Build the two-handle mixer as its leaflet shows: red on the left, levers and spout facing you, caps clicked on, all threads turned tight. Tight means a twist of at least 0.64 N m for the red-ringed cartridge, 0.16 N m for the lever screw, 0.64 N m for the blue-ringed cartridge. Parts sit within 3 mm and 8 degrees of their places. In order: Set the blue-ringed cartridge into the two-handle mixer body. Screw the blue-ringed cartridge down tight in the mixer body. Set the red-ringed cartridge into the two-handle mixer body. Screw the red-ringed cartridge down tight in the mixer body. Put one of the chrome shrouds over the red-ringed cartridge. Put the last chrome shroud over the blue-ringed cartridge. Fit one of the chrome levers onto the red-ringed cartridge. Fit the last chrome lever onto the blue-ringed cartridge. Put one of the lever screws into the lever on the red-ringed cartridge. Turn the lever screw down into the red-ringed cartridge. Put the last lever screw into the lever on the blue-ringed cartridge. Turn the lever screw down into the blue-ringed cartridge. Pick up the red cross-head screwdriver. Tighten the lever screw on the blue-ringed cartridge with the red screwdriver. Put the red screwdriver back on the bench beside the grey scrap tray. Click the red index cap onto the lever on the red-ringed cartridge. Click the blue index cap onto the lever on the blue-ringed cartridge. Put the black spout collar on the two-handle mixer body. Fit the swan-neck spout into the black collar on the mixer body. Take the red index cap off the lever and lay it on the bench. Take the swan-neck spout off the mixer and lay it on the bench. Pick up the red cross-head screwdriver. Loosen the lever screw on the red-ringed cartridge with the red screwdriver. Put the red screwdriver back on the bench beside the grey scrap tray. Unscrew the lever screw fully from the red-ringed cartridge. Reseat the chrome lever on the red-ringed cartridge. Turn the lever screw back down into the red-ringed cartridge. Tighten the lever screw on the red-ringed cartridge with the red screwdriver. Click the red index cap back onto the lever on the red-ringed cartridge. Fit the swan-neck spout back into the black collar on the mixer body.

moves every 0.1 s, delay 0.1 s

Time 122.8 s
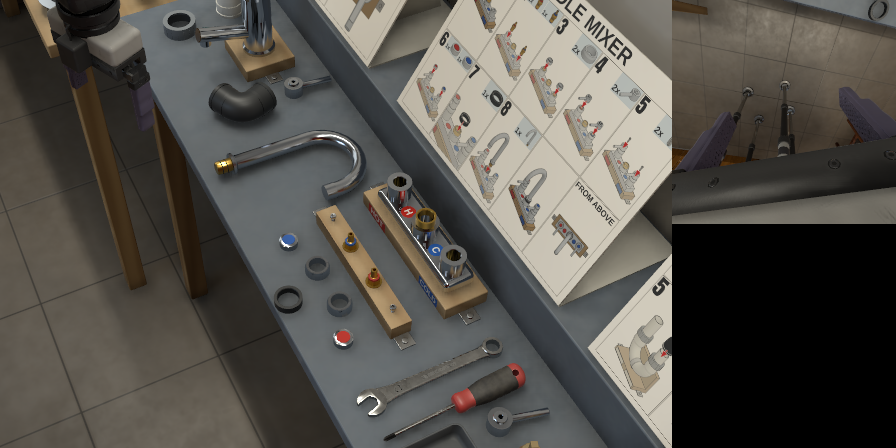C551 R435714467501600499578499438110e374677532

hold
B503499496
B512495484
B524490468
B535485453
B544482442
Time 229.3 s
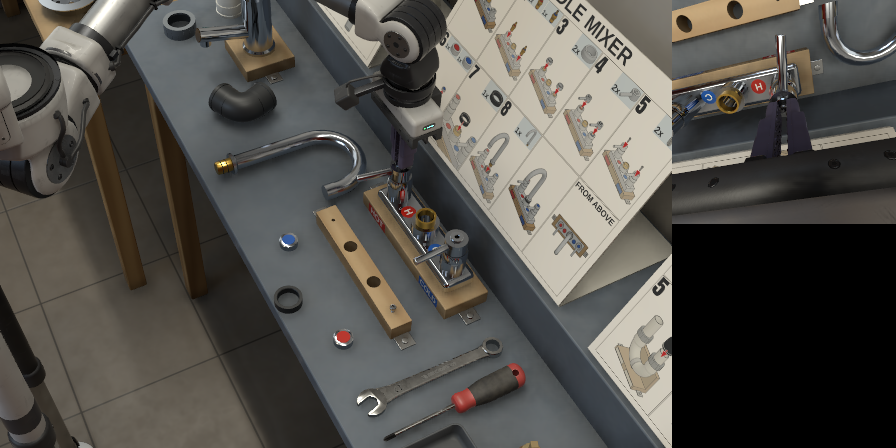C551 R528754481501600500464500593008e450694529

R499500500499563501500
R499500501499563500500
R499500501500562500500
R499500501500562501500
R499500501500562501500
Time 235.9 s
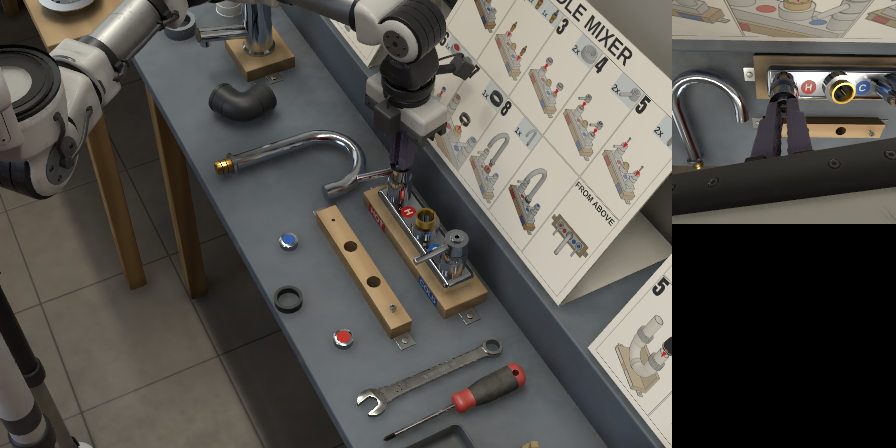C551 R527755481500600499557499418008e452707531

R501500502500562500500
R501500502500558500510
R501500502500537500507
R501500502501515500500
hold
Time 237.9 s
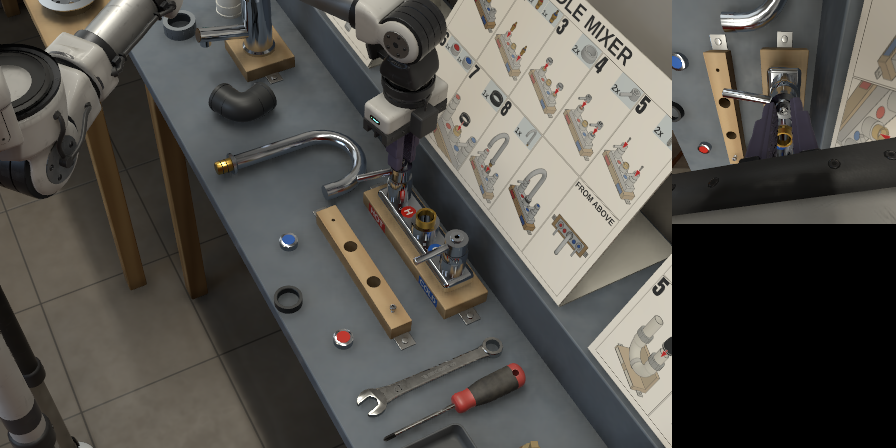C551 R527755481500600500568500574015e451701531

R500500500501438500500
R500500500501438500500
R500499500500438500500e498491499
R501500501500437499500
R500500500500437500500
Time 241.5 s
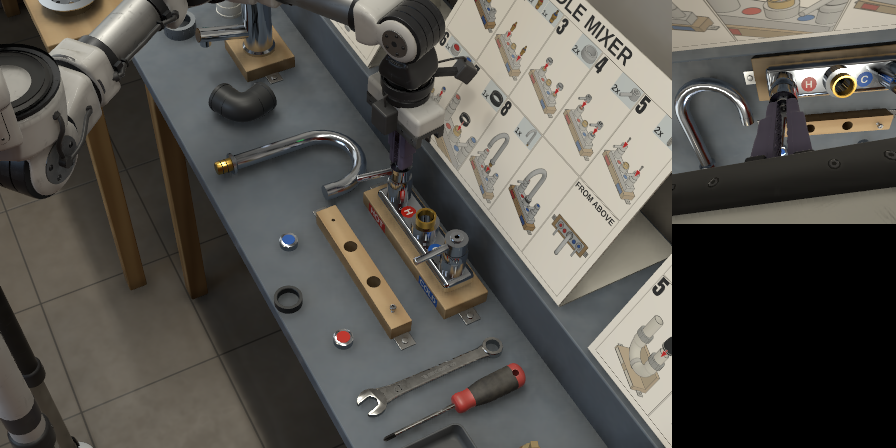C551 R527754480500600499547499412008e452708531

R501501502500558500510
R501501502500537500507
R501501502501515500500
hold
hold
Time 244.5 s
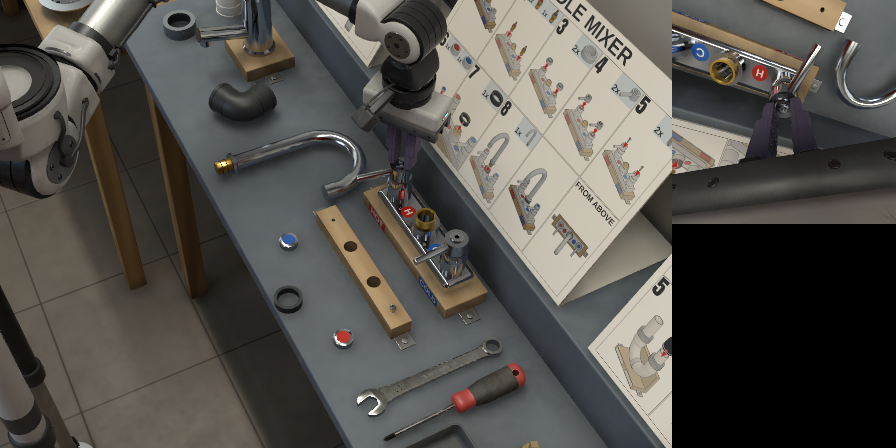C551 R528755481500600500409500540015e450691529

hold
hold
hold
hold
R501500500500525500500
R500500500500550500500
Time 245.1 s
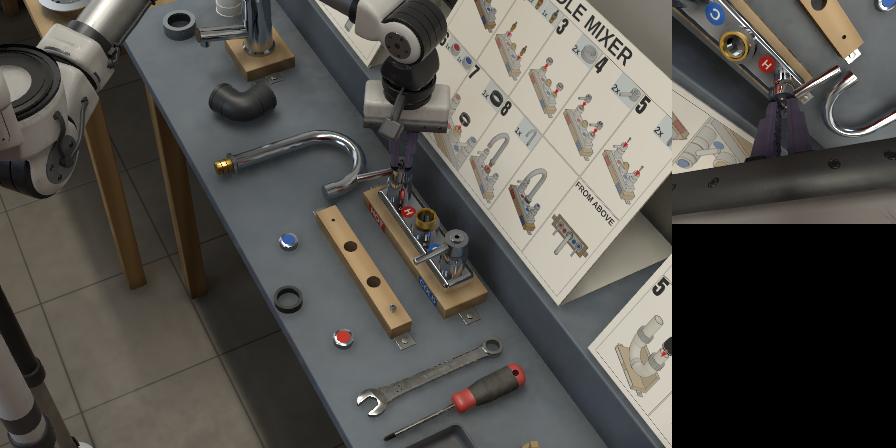C551 R527755481500600500400500508008e450690528

R500500500500562500500
R500500500499562500500
R500500500499562500500
R500500500500562500500
R500500500500562500500
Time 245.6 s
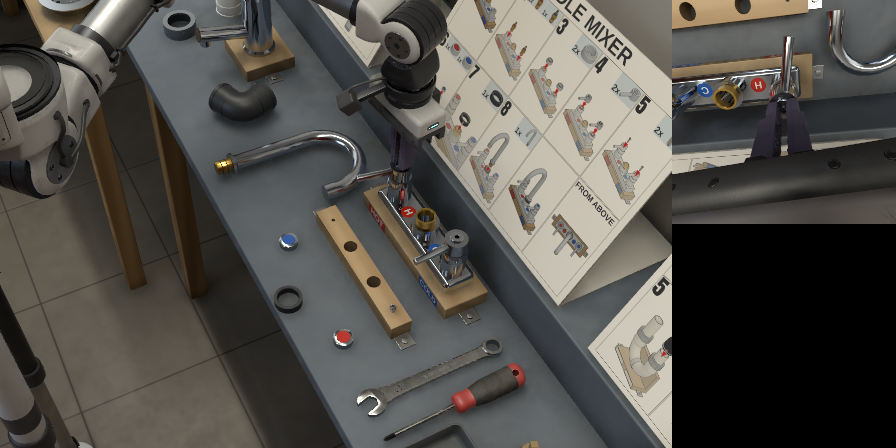C551 R527755481500600500454500589008e451696530

R499500500500563500500
R499500501499563500500
R499500501500562501500
R499500501500562501500
R499500501500562501500
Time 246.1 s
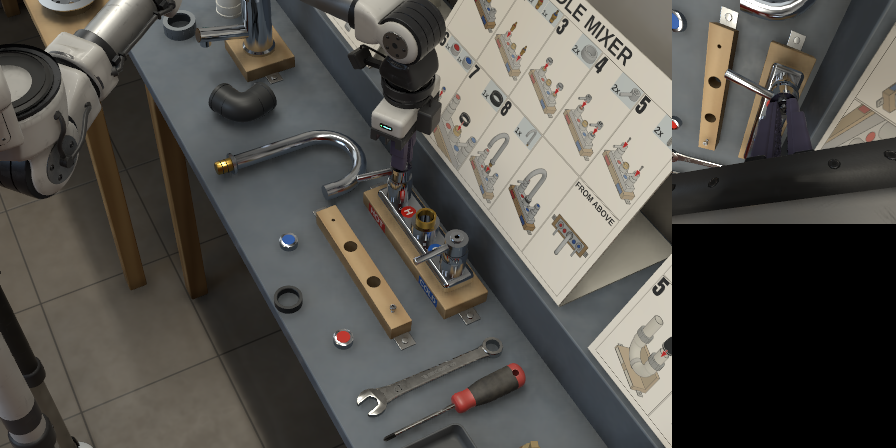C551 R527755481501600500560500580008e451701531

R499500501500562501500
R499500501500562501500
R499500502500563500500
R500500502500563500500
R500500502500562501500
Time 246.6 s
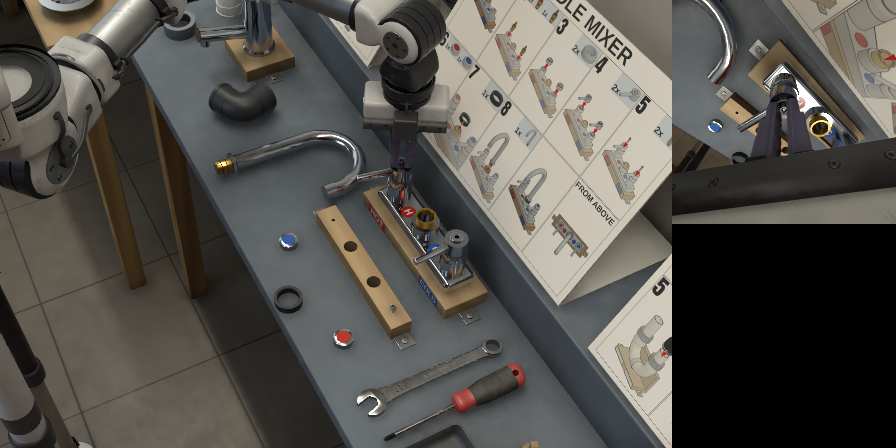C551 R527755481501600499598499482008e452705531

R500500502501562501500
R500500502501562500500
R500500502500562500500
R500500502500562500500
R501500502500558500500
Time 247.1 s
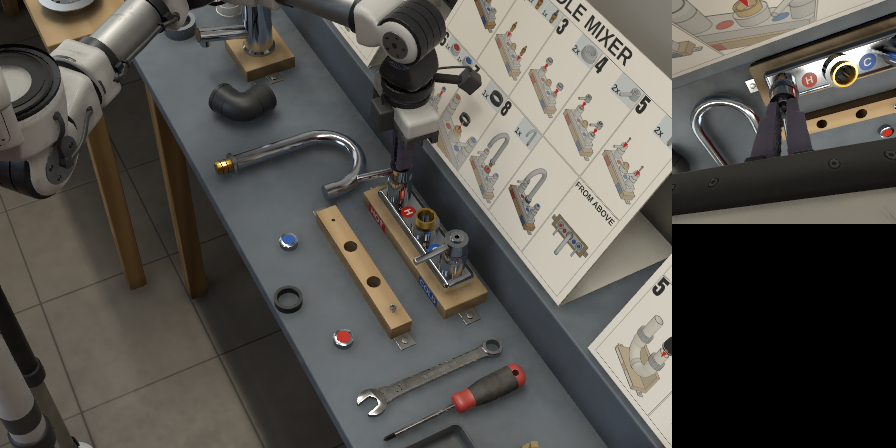C551 R527755481500600499527499404008e452709531

R501500502501538500500
hold
R500500502501503500500
hold
hold
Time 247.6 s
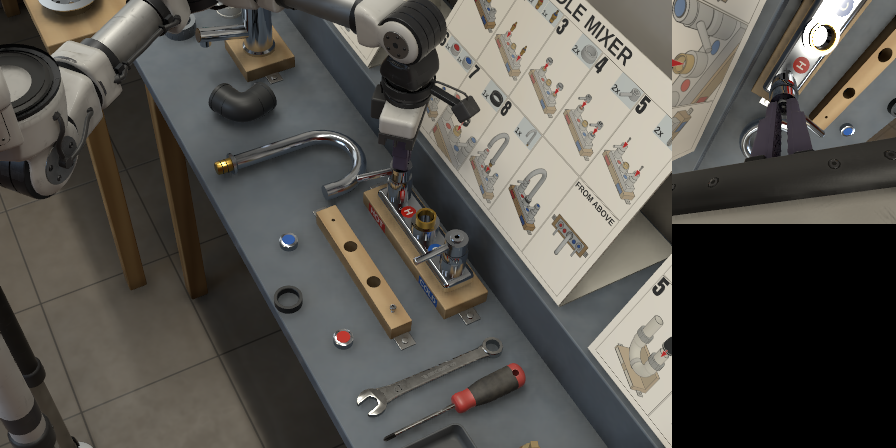C551 R527755481500600499471500404008e453710531

R500500502501499500510
hold
hold
hold
hold
hold
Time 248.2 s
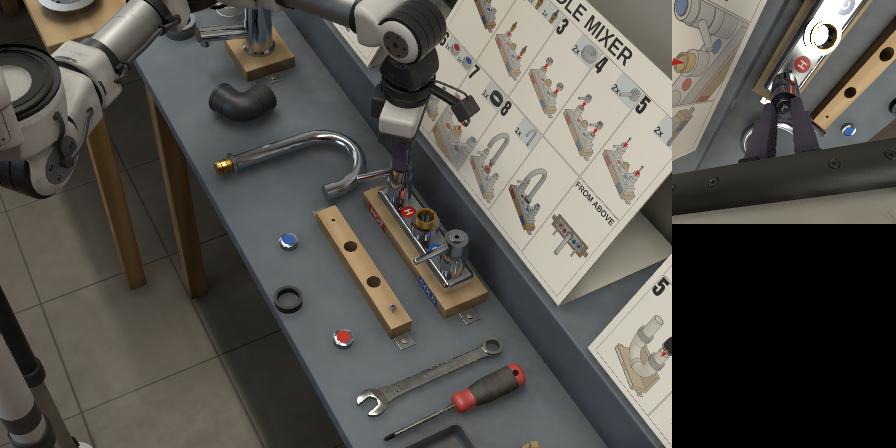C551 R527755481500600500471500404018e452710531

R500497498500499500500
R499485492500495500500
R499473482500490500504e506472493
R497475462500484500500e514469487
R496484445500479500500e523476481
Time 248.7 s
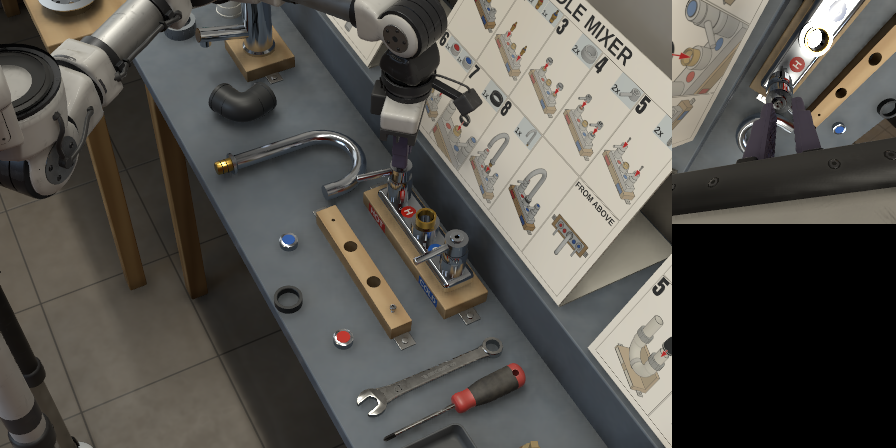C551 R527749478500600500478500402018e454705530

R495495436500477500500
R495502435500477500500
R495512437500477500500
R495521442500477500500
R497530456500479500500
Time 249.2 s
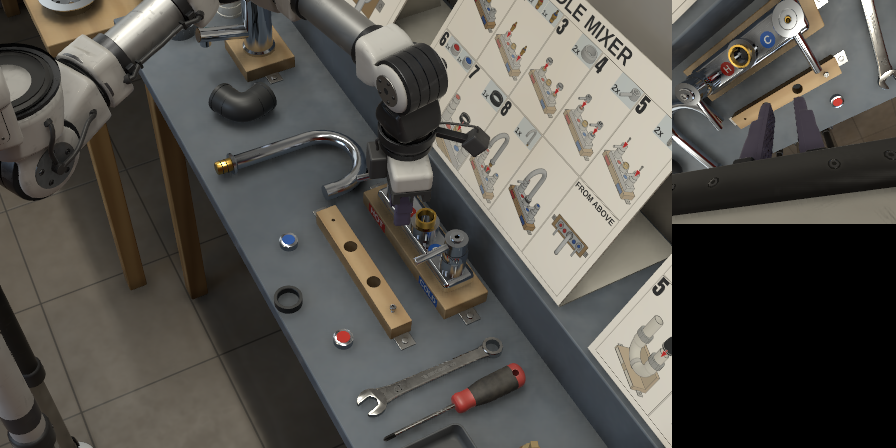C551 R524748444500600501521501402022e471696514

R498536472499482500500
R499533486499487499500
R500524495499492499500
R500512499
hold
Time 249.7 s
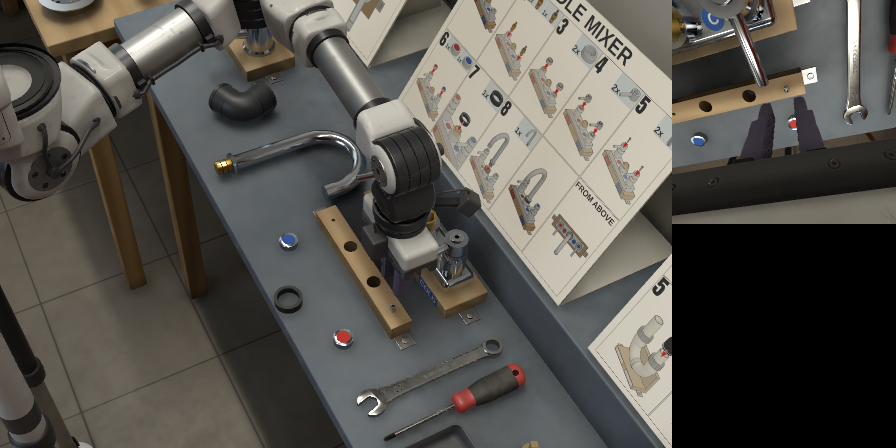C551 R523763433500600500544500410022e476701511

hold
hold
R501513500
R502526499
R501529498500500501500
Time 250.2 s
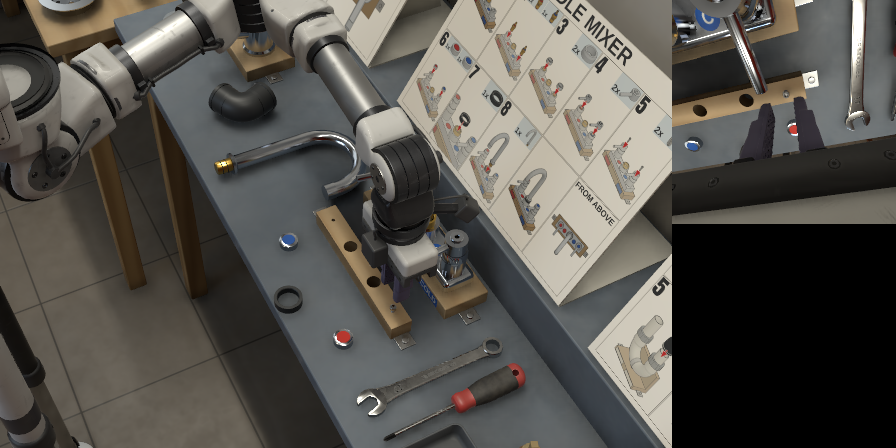C551 R523767433500600500545500410022e476702511

R501523499
R500514500
hold
hold
R500499500500500500478
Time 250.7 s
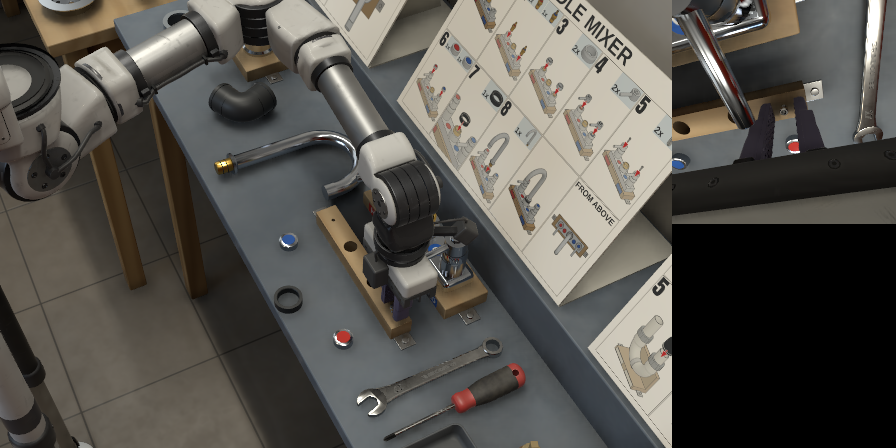C551 R524775432500600500544500410022e478707510

hold
hold
hold
hold
hold
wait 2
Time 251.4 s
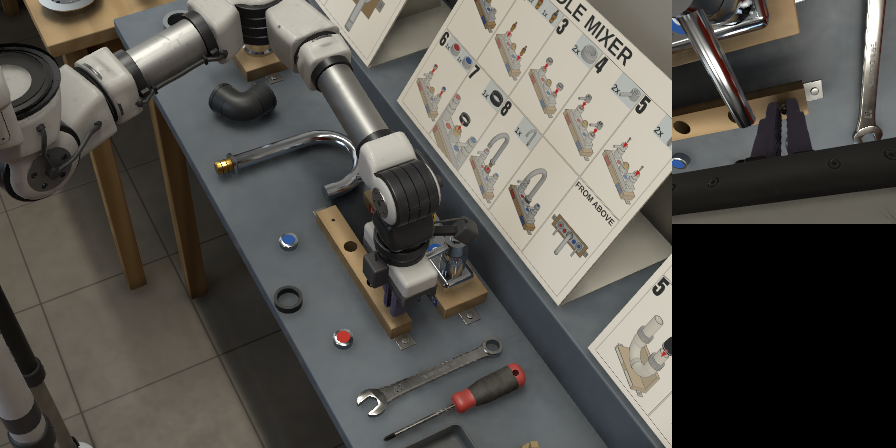C551 R524775432500600500544500410008e478707510

R500499500
R500497500
R500495500
R500494500
R500493500
R500492500
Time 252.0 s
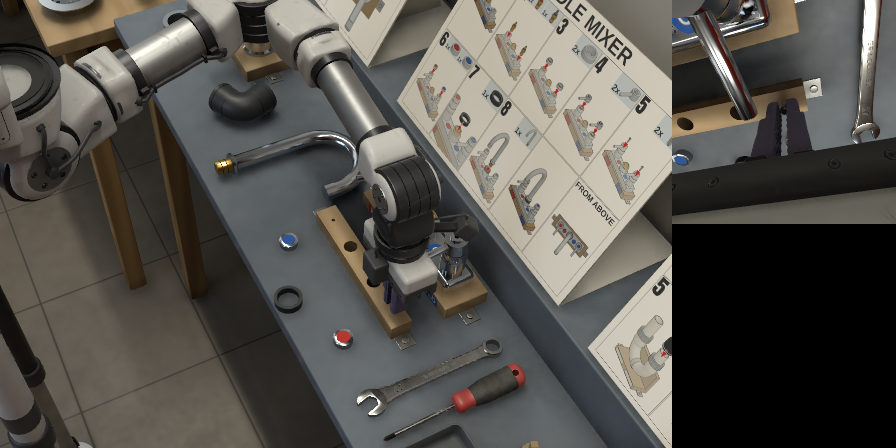C551 R524773432500600500544500410008e477706510

R497489498500497500500
R493487496500491500500
R489483495500475500500
R488480495500458500500
R489478495500449500500
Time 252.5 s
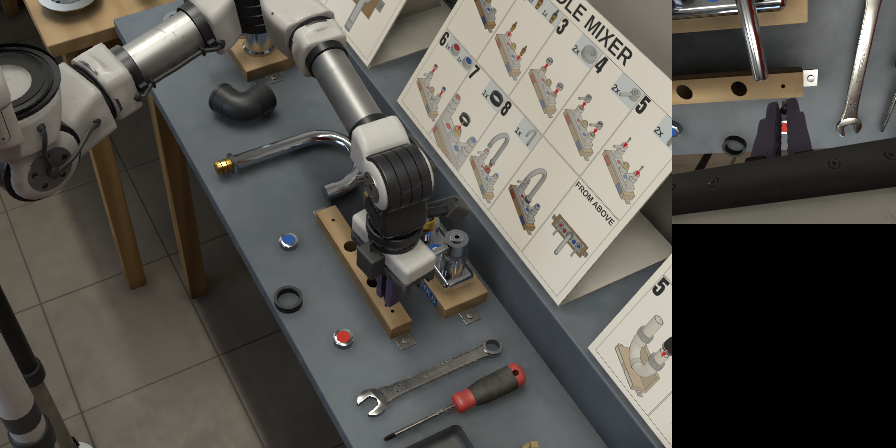C551 R521766431500600500565500424008e477702510

R490478495501448500500
R492477496501448500500
R494477497500447500500
R497476499500447500500
R500476501500448500500e495488500
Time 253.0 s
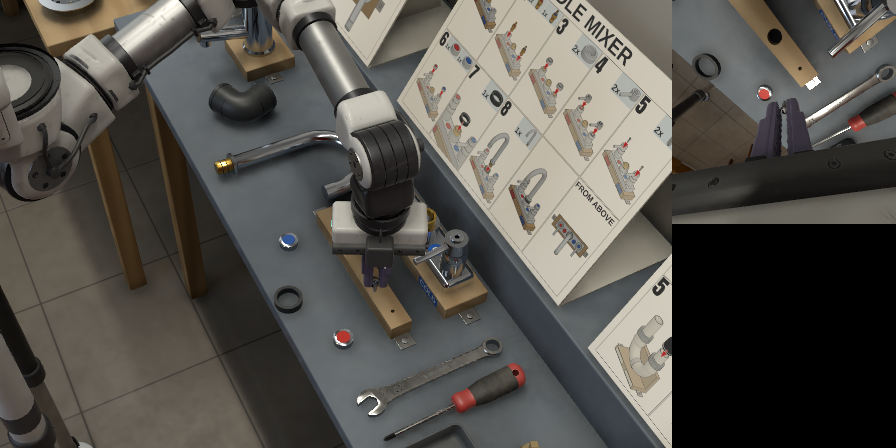C551 R516754429500600500600500508008e474691509

R506478505500448499500e497497501
R511481508500447500500e496494501
R515484510500447500500e499498500
R517487511501448500500e500499500
R519492512501448500500e499495498
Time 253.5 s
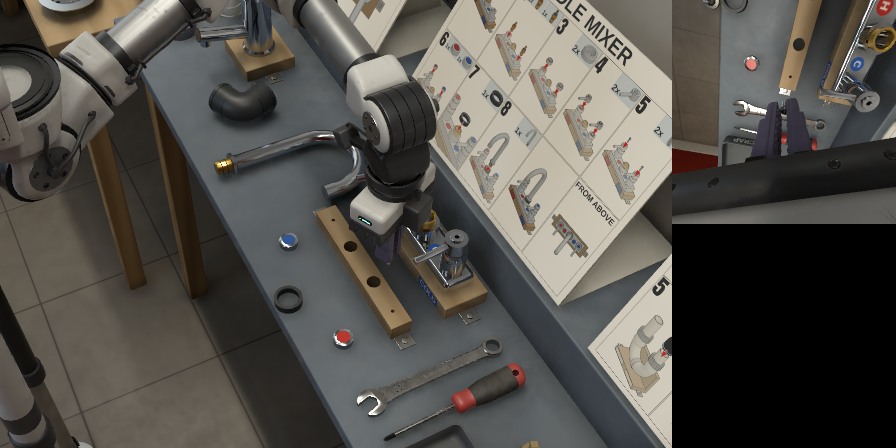C551 R521744432500600499552501586008e472686509

R521494513501448499500e501500499
R521495513501447499500e502503499
R521496513500447499500e501498498
R521497513500448499500
R521498512500448500500e504502497
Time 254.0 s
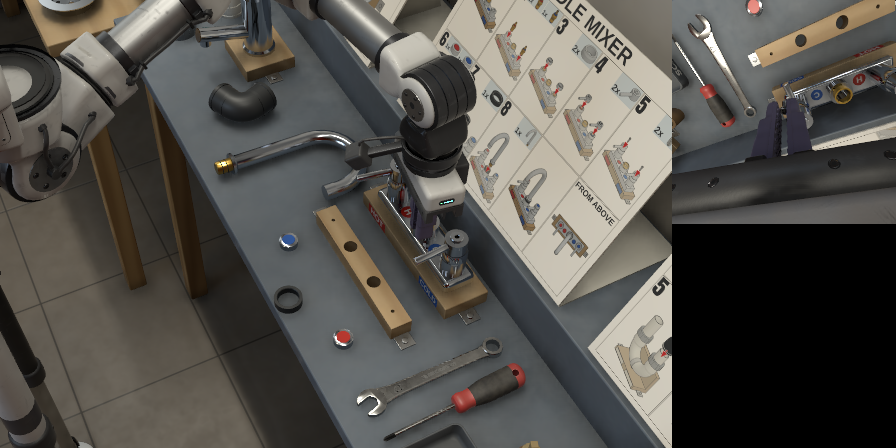C551 R532741439500600500461500592008e473686508

R521500512500448500500e506506497
R521503512501448500500e504501496
R519507512501447499500e502496495
R516511510501448499500
R511516507500455500500
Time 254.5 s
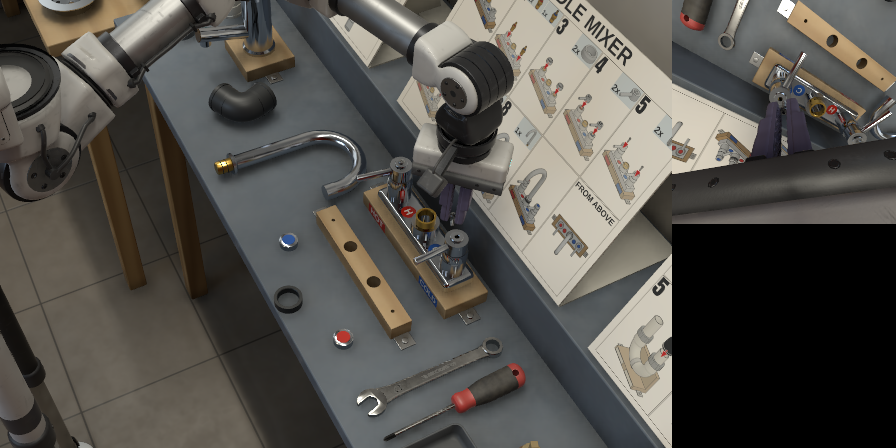C551 R542743445500600500403500522008e474685506

R506517504500465500500
R502511501500480500500
hold
R500500500500499500500
hold
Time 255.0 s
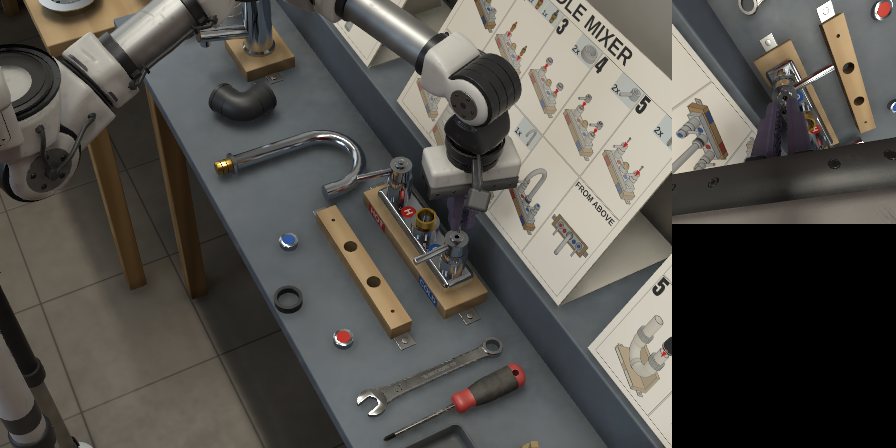C551 R545748447500600500402500480008e475685505

R500501500
R499507500
R499513500500499500500
R500515500
R500512500
R500507500
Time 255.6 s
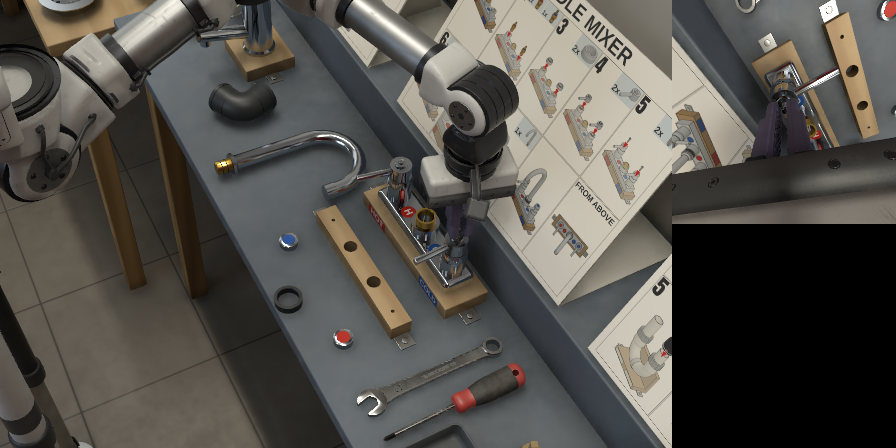C551 R544753447500600500402500479008e475687506

hold
hold
R500492500
R500482500
R500483500
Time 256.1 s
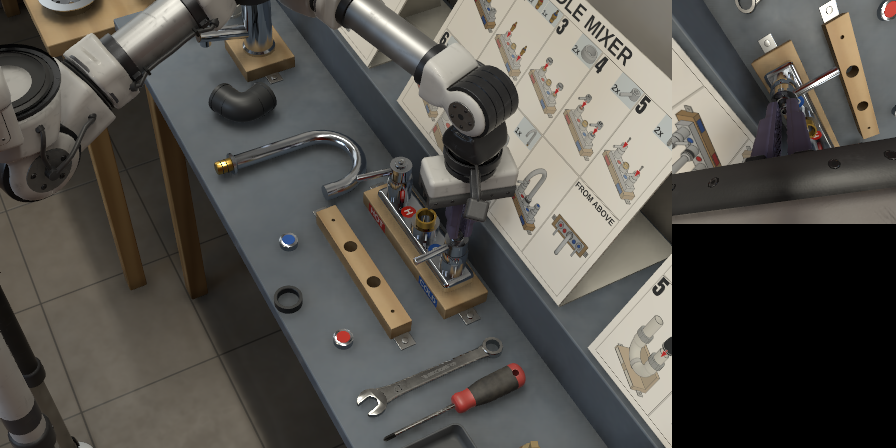C551 R545750447500600500402500479008e475686506

R499492500
hold
hold
R500507500
R501514500500501499500
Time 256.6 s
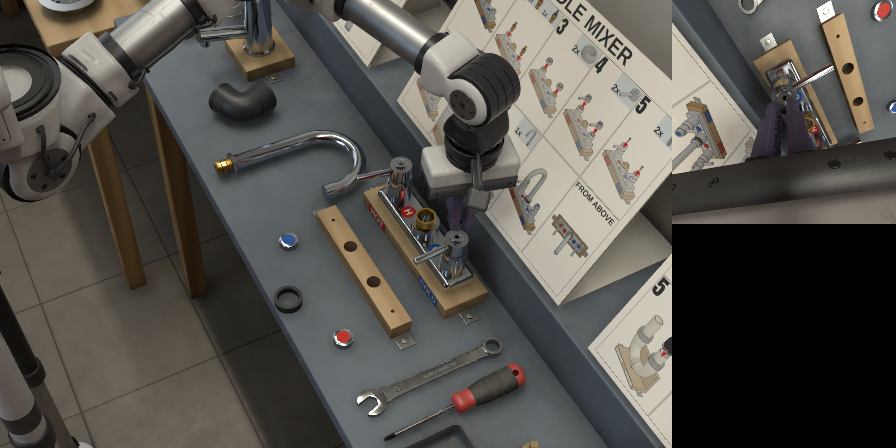C551 R544748447500600500402500479008e475685505

R501516500
R500513500
R500507500
R500504500
hold
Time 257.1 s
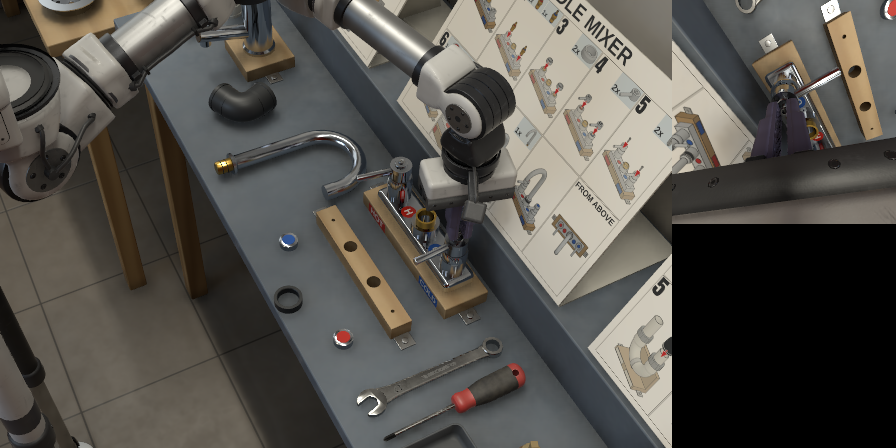C551 R544753447501600500402501480008e475687506

hold
R500503501500524501500
R500501501500549501500
R500501501500562501500
R500501501500563500500
R500501500500563500500
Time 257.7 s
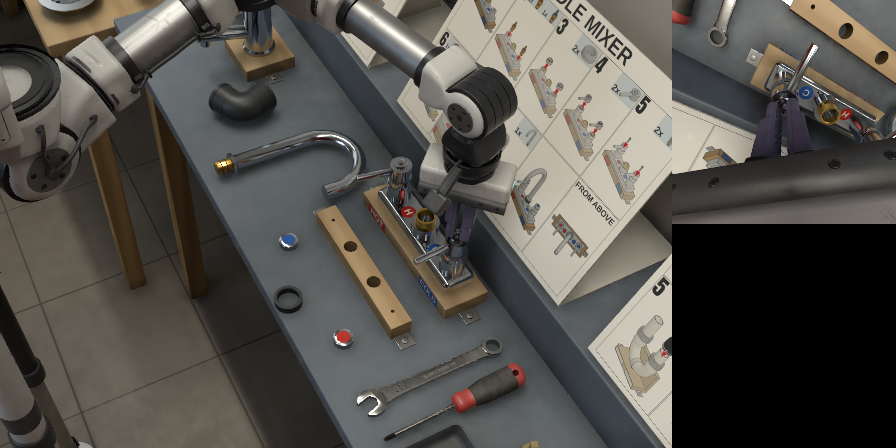C551 R544753447500600500411500545008e476690507

R501501500499563500500
R501501500499563500500
R501501500499563500500
R501501500500563499500
R501501500500562499500
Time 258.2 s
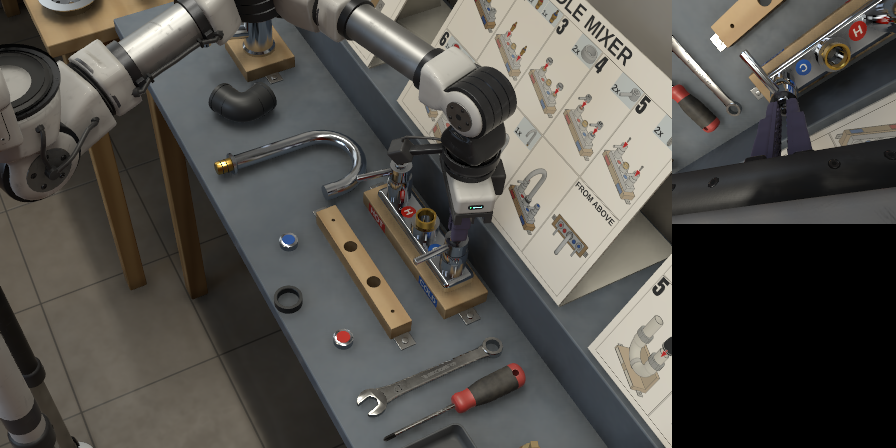C551 R544753447500600500513500599008e477697508

R500502500500562500500
R500502499499563500500
R500502499499563501500
R500502500500563501500
R500502500500563500500
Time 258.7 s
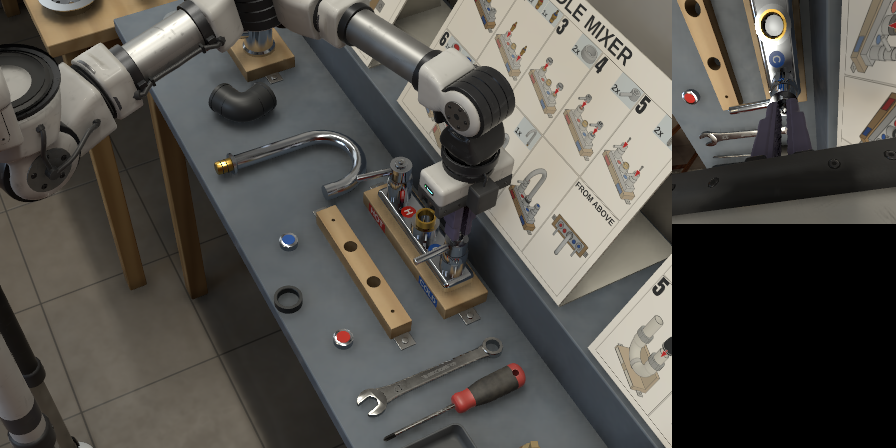C551 R544753447500600500591500542008e477700509

R500502500500563500500
R500500500500562500500
R500499499500562501500
R500499500500562501500
R500499500500563501500
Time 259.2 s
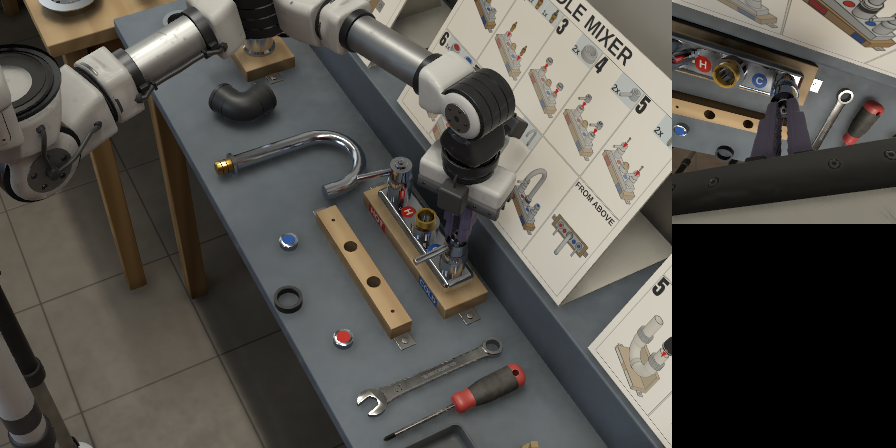C551 R544754447500600500577500437008e478704509

R500499500500563500500
R500499500500562500500
R500499500500562500500
R500499501500558501500
R499497501500538500500
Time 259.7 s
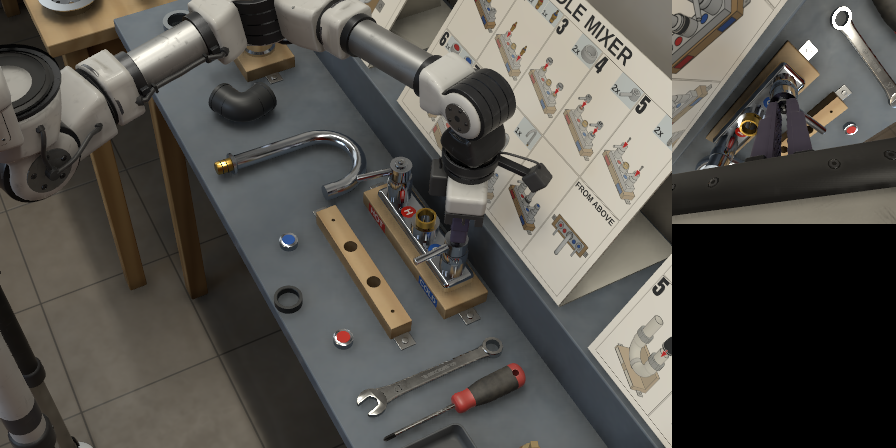C551 R544754447501600500477500403008e478706509

R500495501500515500500
hold
hold
R500497502
R500498502501499500510
R500499502501499500507
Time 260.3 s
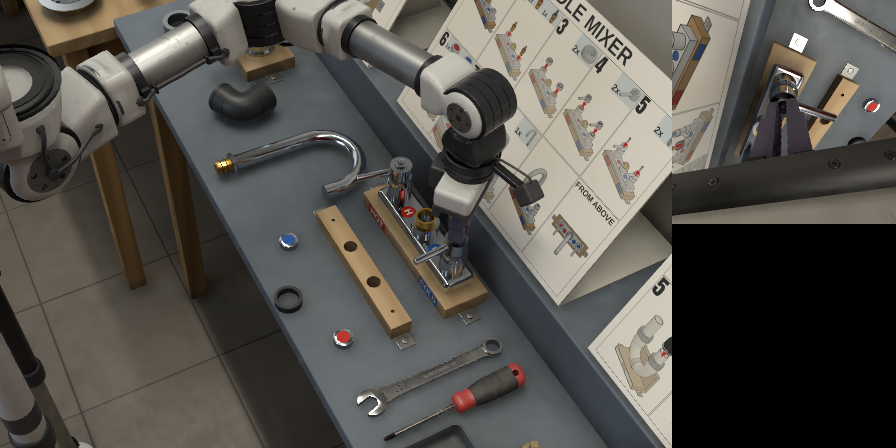C551 R544754447500600499455499411008e479707509

hold
hold
hold
hold
R500500499500496500500
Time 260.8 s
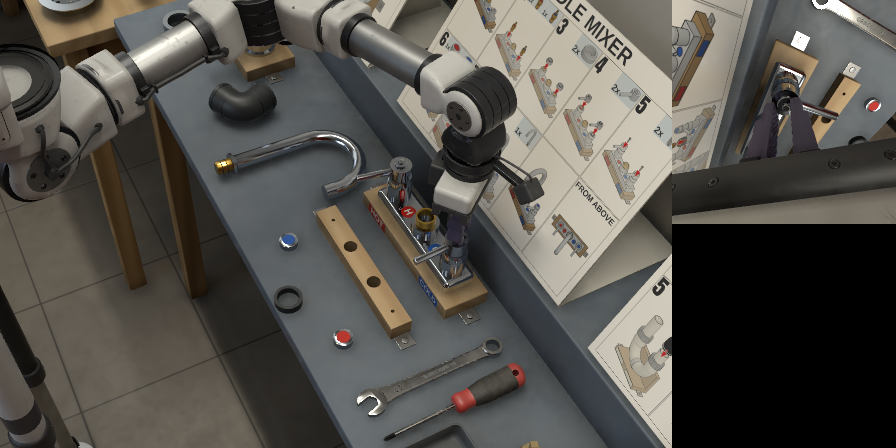C551 R544754448500600500456500410015e478707509

R500500499500475500500
R499501500500453500500e499499501
R499501500500441500500
R500500500500438500500
R500499500501437500500e499496500
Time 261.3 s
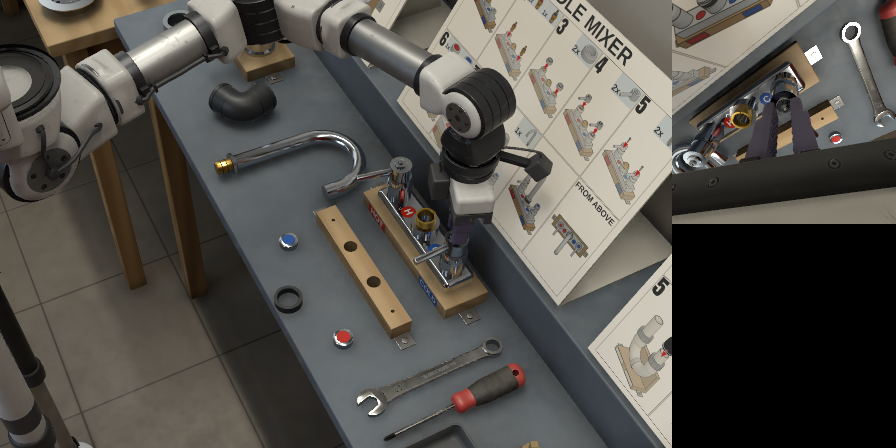C551 R544754447500600500520500402015e478706509

R500500500501437500500
R500500500500438499500
R500500500500438499500
R499500500500438500500
R500500499500437500500e499495500
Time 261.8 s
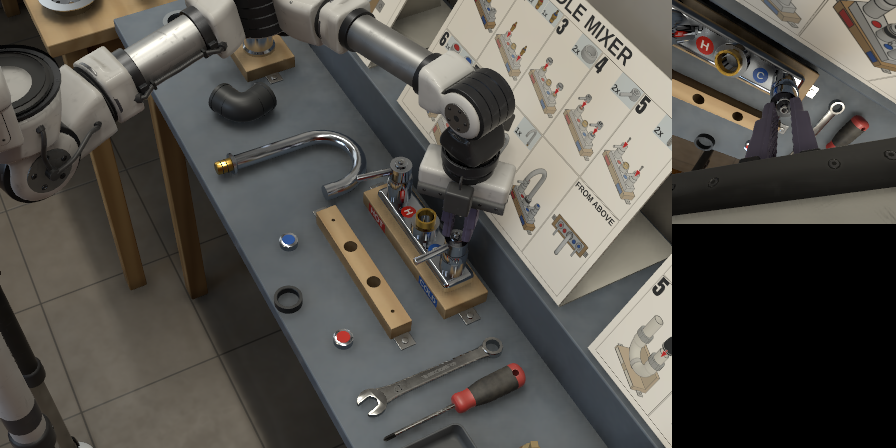C551 R544754447500600500597500476015e478703509

R500500500500437500500
R500500500500438500500
R500500500500438500500
R500500499500438499500
R501500500500438499500e500495499
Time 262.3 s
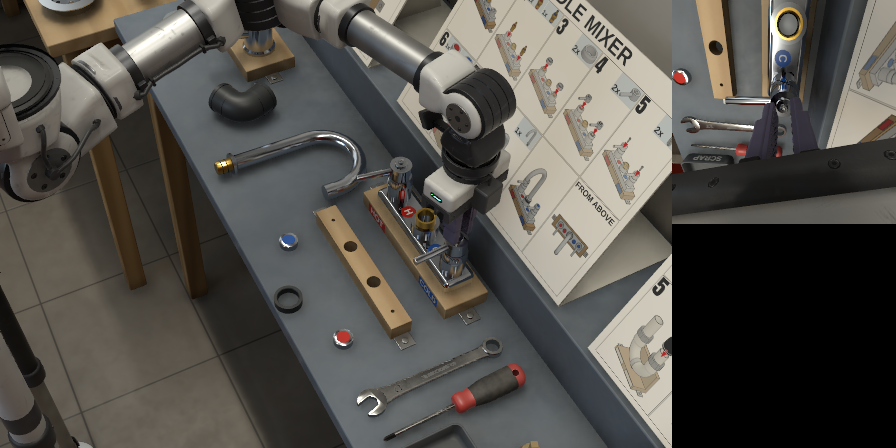C551 R544754447500600500564500577015e477700509

R501500500500437500500
R500500500500437500500
R500499500500438500500
R500499500500438500500
R500500500500438500500
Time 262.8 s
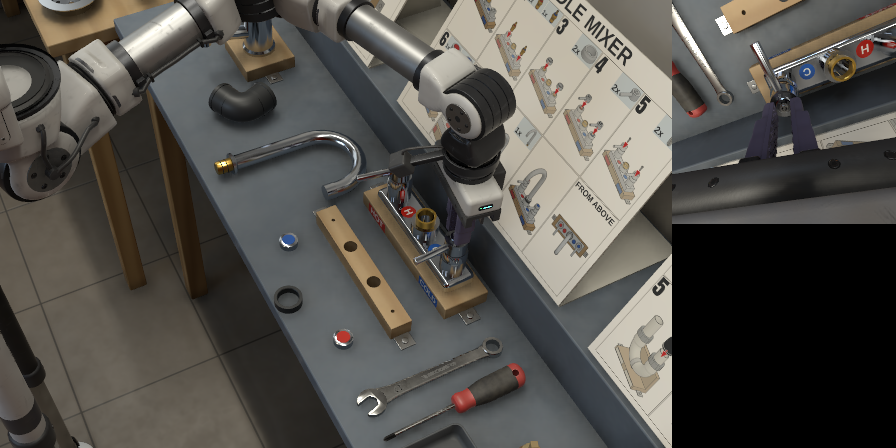C551 R544754447500600500459500591015e477696508

R500500500500438500500
R500500500500442500485e499492498
R500500500500462500500
R500501500500485500500
hold
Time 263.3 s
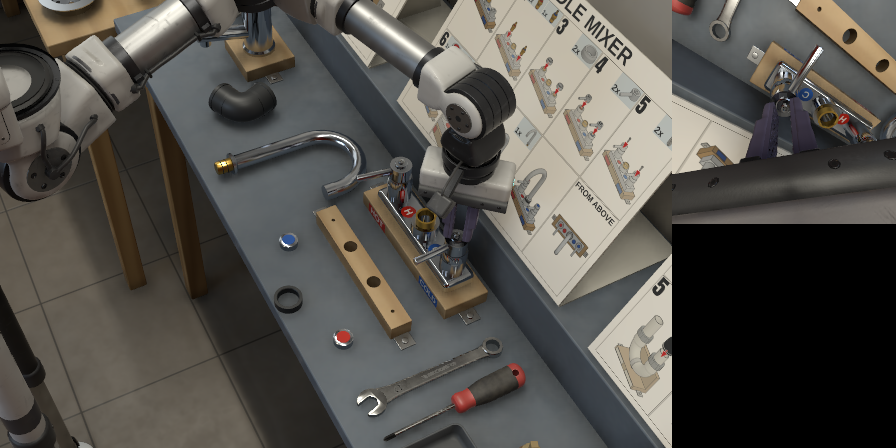C551 R544754447500600500403500525009e476691508

hold
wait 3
R501500500500525500500
R501500500500550500500
R501500500500561500500
R501500500500562499500
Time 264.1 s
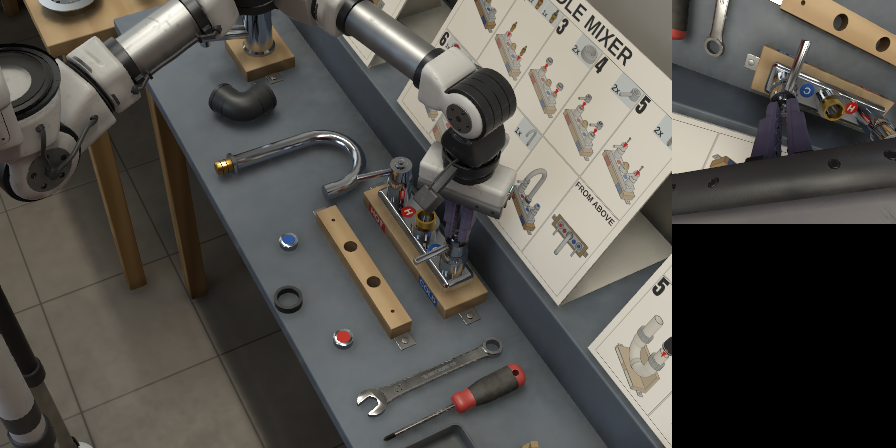C551 R544754447500600500417500556007e476693508

R501500500500563500500
R501500500500563500500
R500500500500562500500
R500500500499562500500
R500500500499563500500
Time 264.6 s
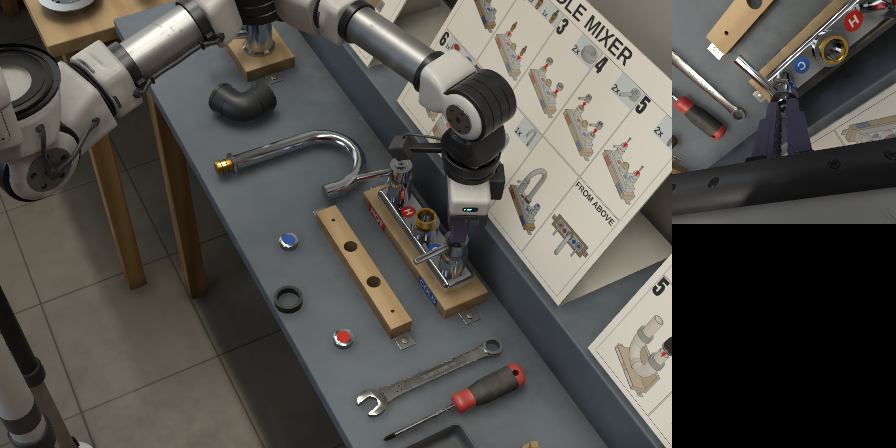C551 R544754447500600500513500599007e477697509

R500500500500563500500
R500500500500562500500
R500500501500562500500
R500500501500562500500
R500500501500562500500
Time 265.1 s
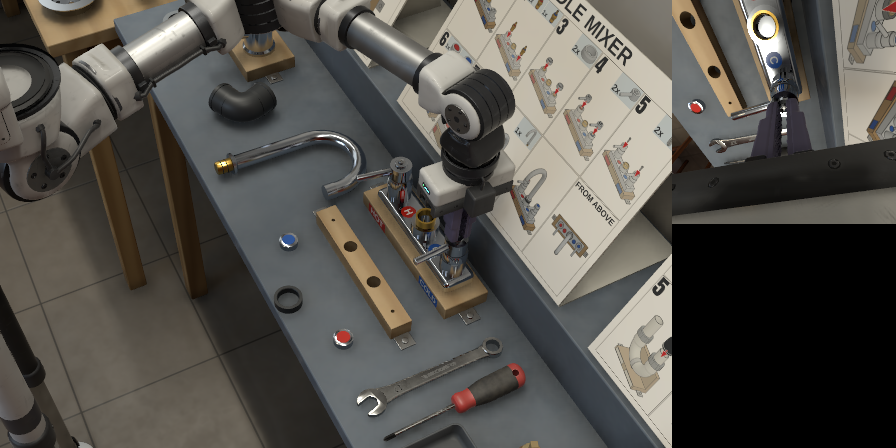C551 R544754447500600500595500531007e478701509

R500500501500562501500
R500500501500563501500
R501500501500563500500
R501500501500562500500
R501500501500562500500
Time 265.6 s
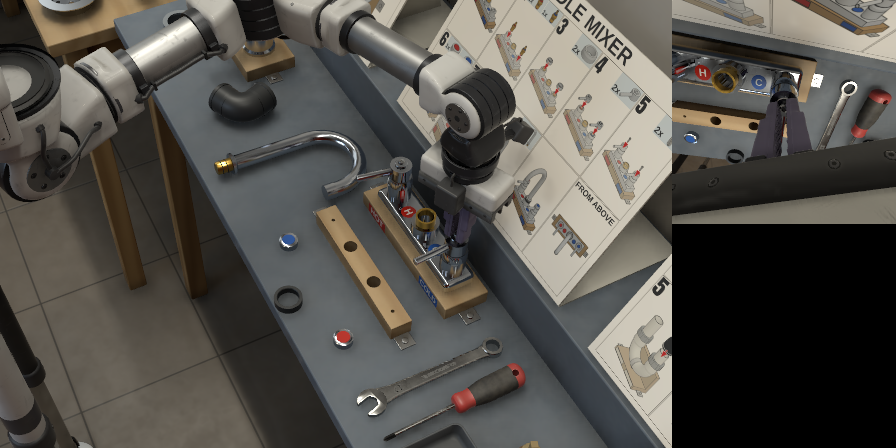C551 R544754447500600499569500428007e478705509

R501500501500562500500
R501500501500562499500
R501500501500558499510
R501500501501538500507
R501500501501515500500
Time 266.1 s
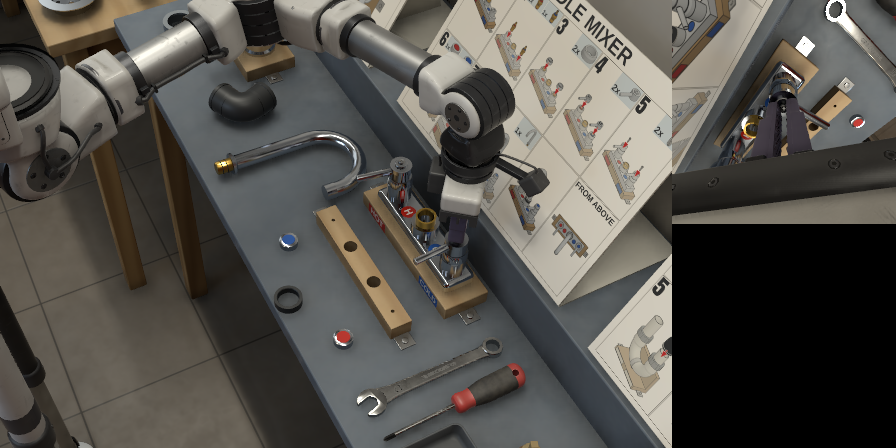C551 R544754447500600499468499405007e478707509

hold
R500500500500496499500
R500500500500475500500
R500500500500452500500e500500500
R500500500500440500500
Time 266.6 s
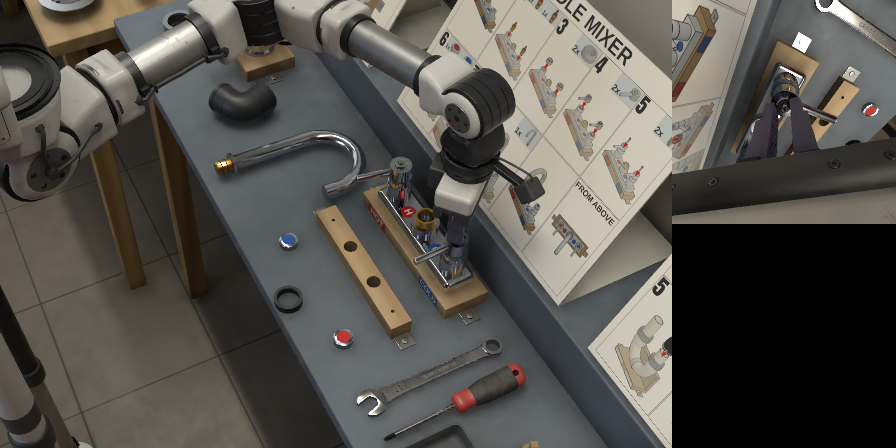C551 R544754447500600500468500405014e478707509

R499500499500438500500
R500499500500438500500
R500500500500438500500
R500500500500437500500
R499500500500437500500e499498501
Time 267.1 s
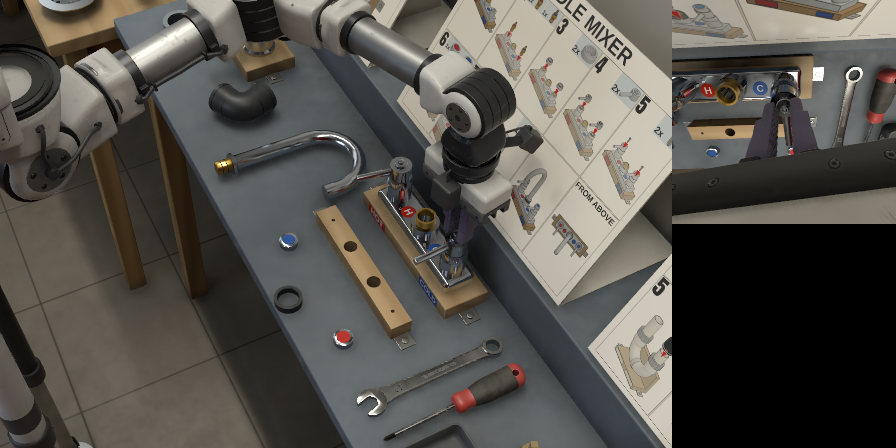C551 R544754447500600500569500428014e478705509

R500500499500438500500
R500500499500438500500
R500500500501438500500
R500500500501438500500
R500500500500437499500
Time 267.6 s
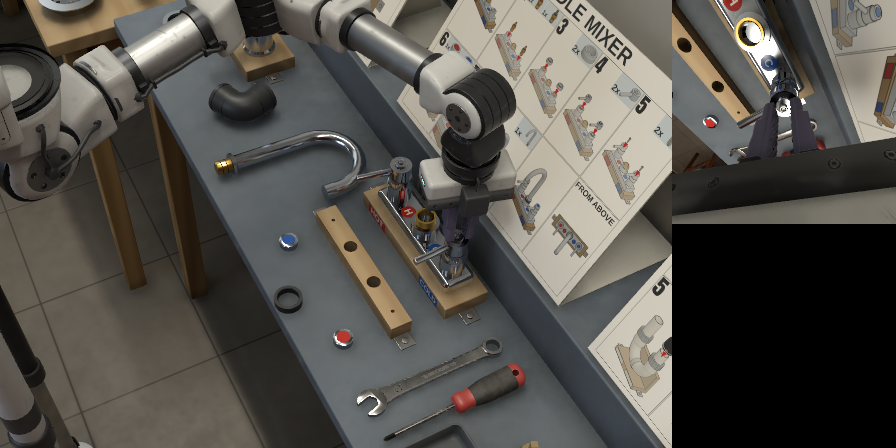C551 R544754447500600500595500531014e478702509

R500500499500437499500
R500500500500438500500
R501500500500438500500
R501500500500438500500e499494499
R500499500500438500500
